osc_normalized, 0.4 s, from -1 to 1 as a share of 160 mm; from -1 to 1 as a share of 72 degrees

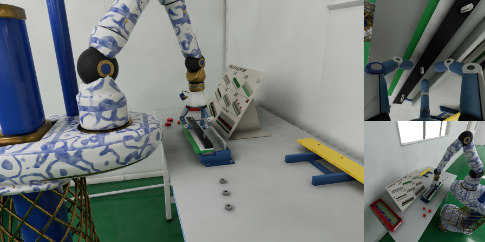R 389 166 69, 4 -2 -100, 100 -1 4, 45, tips 0 -33 134, 24 16 133, -24 16 133. Base. Camera 165 -772 406, 16 94 -30, 98 -18 -4

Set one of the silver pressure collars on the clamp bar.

[-0.014, -0.394, 0.234, -0.001, 0.007, -0.006, 0.55, 0.000, 0.042, -0.002, 0.000, 0.000, 0.000, 0.000, 0.000, 0.000, 0.000, 0.000, 0.000]
